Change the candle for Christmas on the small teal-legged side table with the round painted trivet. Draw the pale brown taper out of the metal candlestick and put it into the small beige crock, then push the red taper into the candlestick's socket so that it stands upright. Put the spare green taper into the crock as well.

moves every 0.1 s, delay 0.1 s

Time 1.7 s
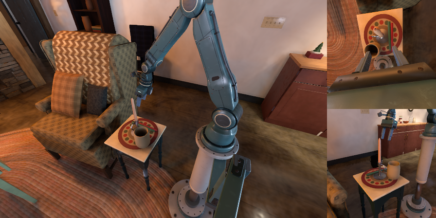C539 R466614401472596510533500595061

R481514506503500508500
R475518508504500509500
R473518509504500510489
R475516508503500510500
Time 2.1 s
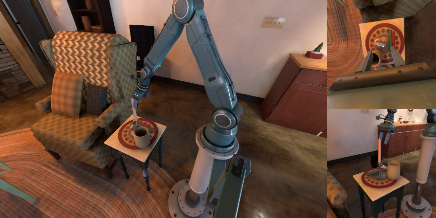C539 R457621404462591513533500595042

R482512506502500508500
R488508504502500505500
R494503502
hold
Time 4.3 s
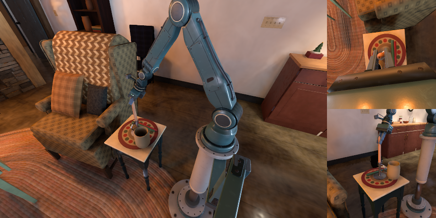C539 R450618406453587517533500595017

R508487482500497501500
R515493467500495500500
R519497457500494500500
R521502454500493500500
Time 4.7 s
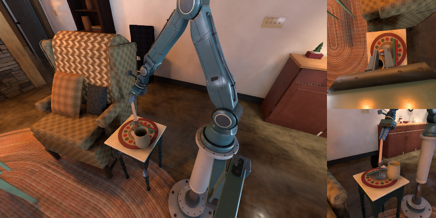C539 R454612399452586515529500596018

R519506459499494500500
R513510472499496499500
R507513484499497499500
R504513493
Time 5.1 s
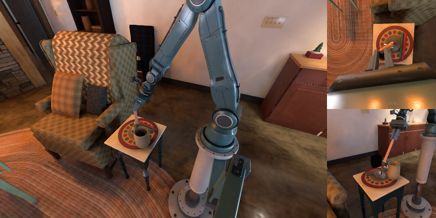C539 R461612383450586512521499598016

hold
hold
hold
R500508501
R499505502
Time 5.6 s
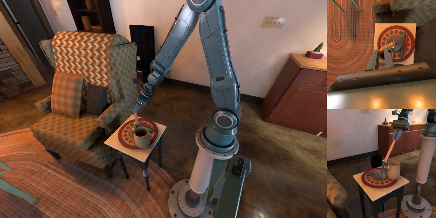C539 R461613381449585511519499598016

R497503506
R496501511
R494501517
R493501520
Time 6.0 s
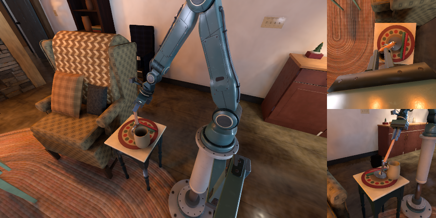C539 R460612383450586510519500598016

R492501523
R491502523
R491503524
R492504522
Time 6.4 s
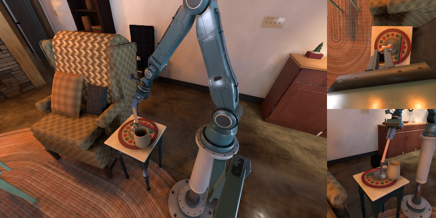C539 R457612391450586510519500598015

R493505520
R494505518
R495504517
R495504514
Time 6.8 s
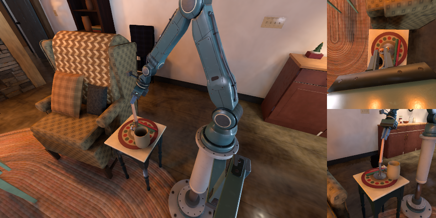C539 R454612399450586510520500598015

R496503511
R497502509500500500536
R498502506
hold
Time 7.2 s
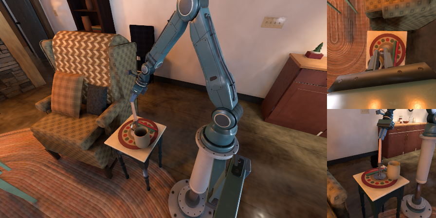C539 R452612404451586510519500598014

hold
hold
hold
hold
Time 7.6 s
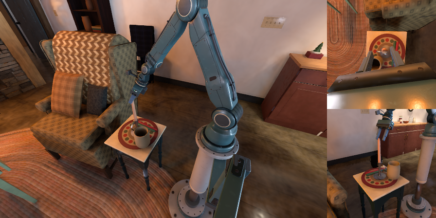C539 R452613404451586510519500598051

hold
hold
hold
R499507501500500500490
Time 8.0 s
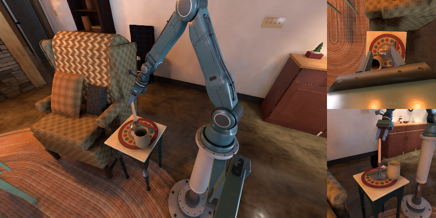C539 R452613405451586510519500598051

R497514502
R495523502
R494527502
R495523502
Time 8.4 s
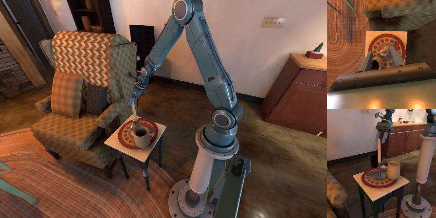C539 R451618405451586510519500598041

R497515502
hold
R500502500
hold
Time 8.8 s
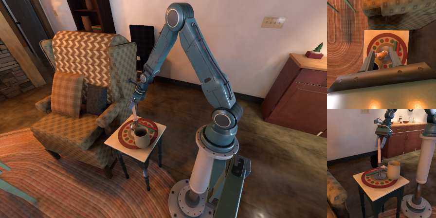C539 R450625406451586510519500598041

R500500500500500500460
hold
hold
hold
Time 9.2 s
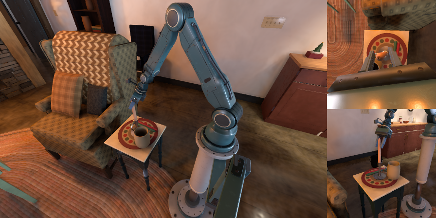C539 R450625406451586510519500598030

hold
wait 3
R500496500
R500491500
R500485500
